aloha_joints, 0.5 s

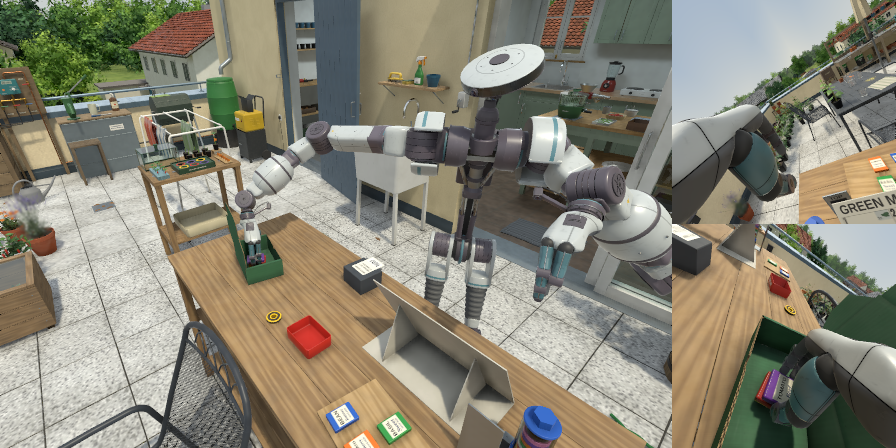R joints 106 111 -130 72 142 -53 -95, 228 -860 49, 1 1 -100, 87 49 1, 50, tips 21 22 153, 30 91 155, 5 93 154. L joints 63 37 -35 118 41 -80 32, 706 105 471, 38 -14 -91, -85 33 -41, 23, tips 21 -28 153, 23 -88 154, 9 -54 93. Torso joints 569. Base. Camera 1346 -105 934, -83 -28 -49, -31 95 -2
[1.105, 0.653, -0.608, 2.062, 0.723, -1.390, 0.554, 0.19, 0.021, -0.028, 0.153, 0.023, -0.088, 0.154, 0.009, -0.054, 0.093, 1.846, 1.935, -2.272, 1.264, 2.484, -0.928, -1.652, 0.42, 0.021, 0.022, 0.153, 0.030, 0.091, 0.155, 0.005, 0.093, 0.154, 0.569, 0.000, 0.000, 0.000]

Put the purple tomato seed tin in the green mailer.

[1.106, 0.652, -0.609, 2.063, 0.720, -1.389, 0.553, 0.19, 0.021, -0.028, 0.153, 0.022, -0.089, 0.154, 0.009, -0.054, 0.094, 1.856, 1.932, -2.290, 1.258, 2.491, -0.925, -1.660, 0.44, 0.021, 0.020, 0.153, 0.030, 0.092, 0.155, 0.005, 0.094, 0.154, 0.569, 0.000, 0.000, 0.000]
